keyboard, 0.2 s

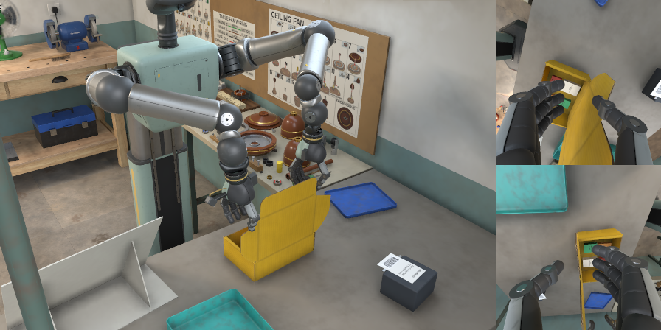R -14 784 1105, 12 98 13, -60 -3 80, 44, tips 0 -32 145, 23 30 146, 0 30 147, -23 30 146. L 189 796 1326, -1 100 -1, 82 1 -57, 43, tips 0 31 145, 23 -30 146, 0 -29 146, -23 -30 147. Base. Camera 1834, 0 48 87, 100 0 0

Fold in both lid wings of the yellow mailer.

R> a1 x1 L> d33 r8 s16 k4 e13 j5
